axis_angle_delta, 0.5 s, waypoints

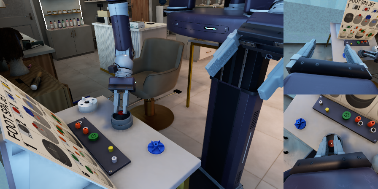R 429 -58 913, 39 49 -78, 79 -61 0, 21. L 351 316 1149, 77 -3 -64, -1 -100 5, 94. Base. Camera 638 500 1281, -42 -78 -46, -87 50 -5

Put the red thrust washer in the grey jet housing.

right position: -0.1 0.0 -1.2; rotation: -0.58 -0.37 0.73 0.5; gripper: 1.4
left position: 0.0 0.0 0.0
base: -0.1 0.0 0.0
